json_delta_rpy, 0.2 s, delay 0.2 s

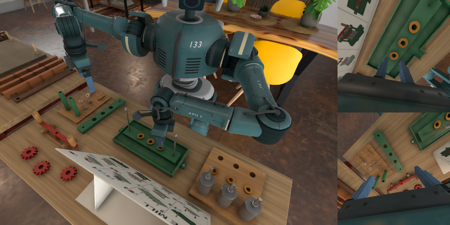R 309 -308 1028, 0 0 -100, 54 84 0, 110. L 358 38 894, 1 -1 -100, -98 -19 -1, 30. Base. Camera 740 201 1475, -66 -24 -72, -38 92 5

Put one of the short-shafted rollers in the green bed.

{"left": {"position": {"x": 2.5, "y": 6.6, "z": 24.6}, "rotation": {"roll": 0.0, "pitch": 0.0, "yaw": 0.5}}}
